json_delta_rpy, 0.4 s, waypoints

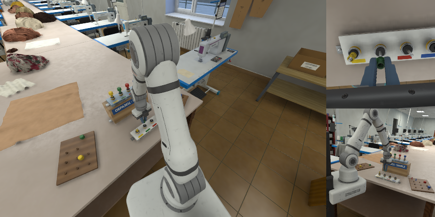R 483 1 102, 0 0 -100, 30 -95 0, 13. Base. Camera -5 113 730, 61 -32 -73, -46 -89 0

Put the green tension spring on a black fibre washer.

{"arm": {"position": {"x": 0.4, "y": 0.4, "z": -2.8}, "grip": 0.07}, "base": {"forward": 0.2, "left": 0.0, "turn_left": 0.0}}
